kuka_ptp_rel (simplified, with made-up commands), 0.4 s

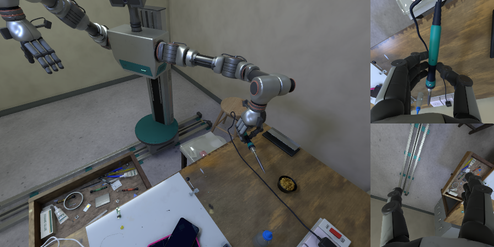R joints 130 -16 -114 28 138 -109 -47, 629 15 1156, 0 0 -100, 0 100 0, 126, tips 0 -75 145, 23 74 147, 0 74 147, -23 74 147. L joints 112 92 -94 56 -100 101 85, 378 810 898, 7 3 -100, -53 85 -1, 13, tips 0 16 144, 23 -14 146, 0 -15 147, -23 -16 147. Torso joints 528. Base. Camera 934 787 1437, -65 -32 -69, -46 89 1

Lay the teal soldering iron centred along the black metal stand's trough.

L: PTP_REL {A1 4.53, A2 5.71, A3 3.08, A4 -4.25, A5 -8.61, A6 2.99, A7 4.28}
L: GRIP(0.2)
